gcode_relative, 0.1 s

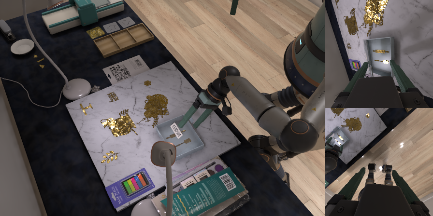R 408 44 1121, 0 0 -100, 0 -100 0, 80. L 478 370 831, 44 38 -82, -62 -54 -58, 66. Camera 411 968 1708, 16 -58 -80, -97 -26 -1

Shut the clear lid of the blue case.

T2 G91 G1 X-2.5 Y-2.8 Z-3.1 A-2.8 B3.3 C0.0 S66.2
